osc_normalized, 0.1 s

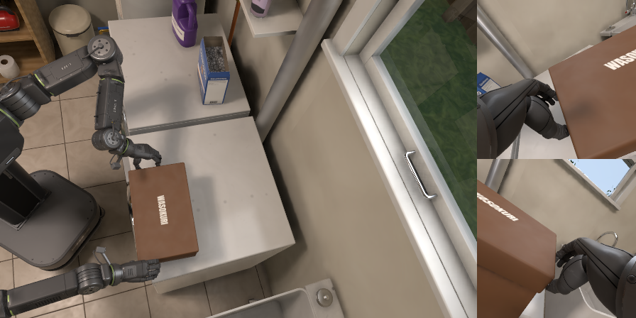R 687 14 127, 26 41 -88, 76 48 44, 33, tips 12 16 105, 18 63 105, 3 62 106, -10 63 102, -23 65 92. L 494 288 146, 25 -11 -96, -69 -72 -10, 48, tips 12 -9 104, 18 -70 105, 3 -70 106, -11 -70 102, -23 -72 92. Camera 817 -84 1340, -5 44 -90, 86 47 19

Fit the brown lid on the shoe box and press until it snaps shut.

[-0.002, 0.007, -0.001, -0.013, -0.001, -0.005, 0.12, 0.000, 0.000, 0.000, 0.000, 0.000, 0.000, 0.000, 0.000, 0.000, 0.000, 0.000, 0.000, 0.000, 0.000, 0.000, 0.006, 0.006, -0.003, 0.000, 0.000, 0.000, -0.19, 0.000, 0.000, 0.000, 0.000, 0.000, 0.000, 0.000, 0.000, 0.000, 0.000, 0.000, 0.000, 0.000, 0.000, 0.000]
